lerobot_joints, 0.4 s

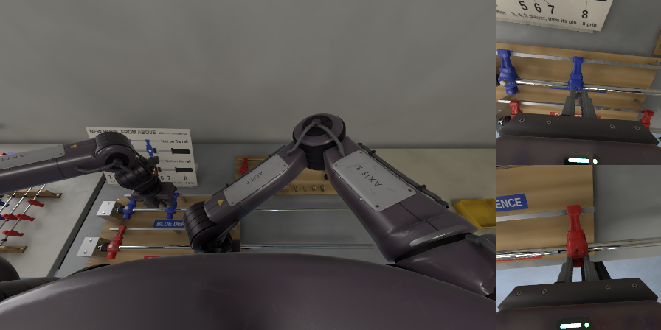R joints 79 -12 -114 109 -72 -16 30, 192 78 84, -1 0 -100, 0 -100 0, 19. L joints 96 71 -118 124 -70 -11 -38, 348 288 135, 0 0 -100, 1 -100 0, 10. Torso joints 822. Base. Head 0 56. Camera 125 4 712, 56 0 -83, 0 -100 0
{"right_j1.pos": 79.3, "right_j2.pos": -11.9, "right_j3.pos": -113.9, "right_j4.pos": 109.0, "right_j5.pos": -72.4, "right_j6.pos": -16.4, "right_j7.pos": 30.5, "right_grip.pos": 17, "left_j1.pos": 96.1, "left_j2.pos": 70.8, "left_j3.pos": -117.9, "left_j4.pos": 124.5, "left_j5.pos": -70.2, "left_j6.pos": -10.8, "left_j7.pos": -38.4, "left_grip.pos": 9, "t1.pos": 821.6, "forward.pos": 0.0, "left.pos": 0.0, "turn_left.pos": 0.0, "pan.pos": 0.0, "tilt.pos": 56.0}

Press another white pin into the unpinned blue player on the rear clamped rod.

{"right_j1.pos": 79.0, "right_j2.pos": -13.0, "right_j3.pos": -113.4, "right_j4.pos": 107.3, "right_j5.pos": -72.4, "right_j6.pos": -15.7, "right_j7.pos": 29.7, "right_grip.pos": 10, "left_j1.pos": 96.2, "left_j2.pos": 72.7, "left_j3.pos": -118.0, "left_j4.pos": 124.7, "left_j5.pos": -70.5, "left_j6.pos": -11.1, "left_j7.pos": -40.1, "left_grip.pos": 0, "t1.pos": 821.6, "forward.pos": 0.0, "left.pos": 0.0, "turn_left.pos": 0.0, "pan.pos": 0.0, "tilt.pos": 55.9}
